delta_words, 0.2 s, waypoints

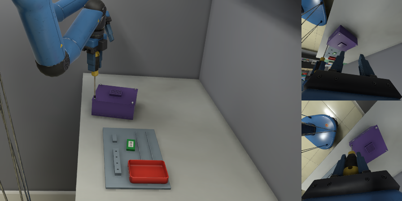R -161 519 1474, 3 99 10, 45 -10 89, 31. L -147 484 1741, 42 80 -44, 81 -11 58, 44. Base. Camera 735, 4 40 92, 99 -11 0

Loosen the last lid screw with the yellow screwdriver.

R down 3 near 2 tipnear 1 ccw 28 tipright 3 close 31 L down 1 away 1 B500500500
